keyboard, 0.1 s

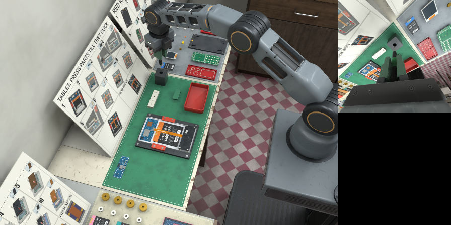R -45 965 1006, 1 100 -1, 72 0 69, 13. Base. Camera 1121, -1 80 60, 100 1 0

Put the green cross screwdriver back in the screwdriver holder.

> x6
